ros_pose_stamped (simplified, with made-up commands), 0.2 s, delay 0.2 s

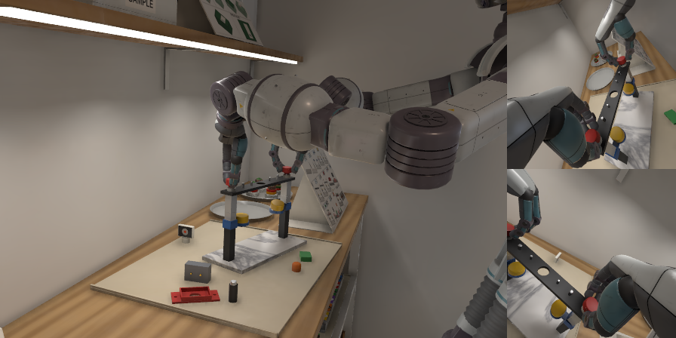R 618 77 1062, -1 1 -100, 99 -15 -1, 22, tips 21 36 152, 34 78 154, 9 79 154. L 707 322 1063, 1 1 -100, -43 90 0, 22, tips 22 -35 153, 34 -77 154, 9 -79 154. Base. Camera 304 1468 1327, 28 -94 -19, -95 -30 5
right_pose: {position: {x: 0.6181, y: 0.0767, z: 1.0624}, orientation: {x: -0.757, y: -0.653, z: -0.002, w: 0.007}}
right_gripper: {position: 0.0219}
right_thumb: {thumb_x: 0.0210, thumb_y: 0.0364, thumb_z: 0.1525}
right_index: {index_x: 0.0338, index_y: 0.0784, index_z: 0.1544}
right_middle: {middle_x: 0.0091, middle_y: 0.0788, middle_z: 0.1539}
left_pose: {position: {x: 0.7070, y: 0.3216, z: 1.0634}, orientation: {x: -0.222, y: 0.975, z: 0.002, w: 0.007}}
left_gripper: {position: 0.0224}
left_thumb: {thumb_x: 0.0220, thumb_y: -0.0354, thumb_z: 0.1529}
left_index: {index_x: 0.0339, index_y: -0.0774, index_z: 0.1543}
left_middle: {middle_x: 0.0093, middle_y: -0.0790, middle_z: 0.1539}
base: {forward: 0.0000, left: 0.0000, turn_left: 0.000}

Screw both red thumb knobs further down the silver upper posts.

right_pose: {position: {x: 0.6183, y: 0.0768, z: 1.0604}, orientation: {x: -0.819, y: -0.573, z: 0.003, w: 0.002}}
right_gripper: {position: 0.0247}
right_thumb: {thumb_x: 0.0211, thumb_y: 0.0354, thumb_z: 0.1525}
right_index: {index_x: 0.0338, index_y: 0.0795, index_z: 0.1544}
right_middle: {middle_x: 0.0092, middle_y: 0.0799, middle_z: 0.1539}
left_pose: {position: {x: 0.7082, y: 0.3214, z: 1.0600}, orientation: {x: -0.123, y: 0.992, z: 0.003, w: 0.002}}
left_gripper: {position: 0.0255}
left_thumb: {thumb_x: 0.0220, thumb_y: -0.0344, thumb_z: 0.1529}
left_index: {index_x: 0.0330, index_y: -0.0791, index_z: 0.1543}
left_middle: {middle_x: 0.0093, middle_y: -0.0808, middle_z: 0.1543}
base: {forward: -0.0001, left: 0.0000, turn_left: 0.000}
